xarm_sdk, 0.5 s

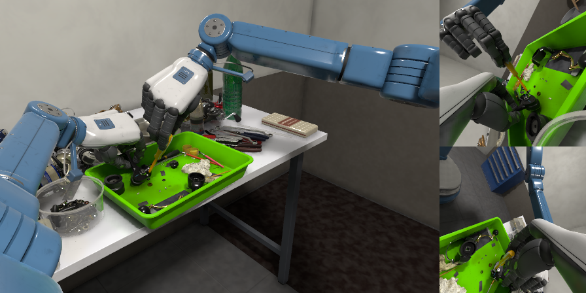R 846 -203 143, 37 20 -91, -38 92 5, 0, tips 21 53 176, 33 80 178, 8 65 173, -14 61 80, -31 59 72. L 959 -167 51, 39 -38 -84, 19 93 -32, 0, tips 24 -53 176, 25 -80 177, 9 -64 89, -14 -61 79, -31 -59 73. Camera 205 203 492, 66 -61 -44, -68 -74 0
right.set_servo_cartesian([846.4, -202.9, 142.5, 176.8, 24.5, -158.9])
right.set_gripper_position(0)
right.move_thumb(20.9, 52.6, 176.5)
right.move_index(32.9, 80.2, 178.2)
right.move_middle(8.3, 64.8, 172.9)
right.move_ring(-14.2, 60.8, 79.7)
right.move_little(-31.1, 59.3, 72.3)
left.set_servo_cartesian([958.9, -166.7, 51.1, -158.9, 25.8, 177.7])
left.set_gripper_position(0)
left.move_thumb(23.9, -53.3, 176.2)
left.move_index(25.0, -79.9, 177.4)
left.move_middle(9.4, -64.5, 89.4)
left.move_ring(-14.3, -60.8, 79.4)
left.move_little(-31.2, -59.4, 72.6)

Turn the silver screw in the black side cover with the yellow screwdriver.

right.set_servo_cartesian([846.4, -201.3, 136.3, 181.6, 23.9, -149.0])
right.move_thumb(26.1, 73.9, 169.4)
right.move_index(29.2, 59.8, 170.0)
right.move_middle(8.2, 63.5, 172.3)
right.move_ring(-14.9, 60.4, 79.9)
right.move_little(-30.5, 59.3, 72.3)
left.set_servo_cartesian([957.8, -167.2, 44.0, -159.3, 25.7, 177.5])
left.move_thumb(28.2, -76.5, 168.0)
left.move_index(27.7, -54.3, 166.4)
left.move_ring(-14.8, -60.7, 79.2)
left.move_little(-30.6, -59.3, 72.8)
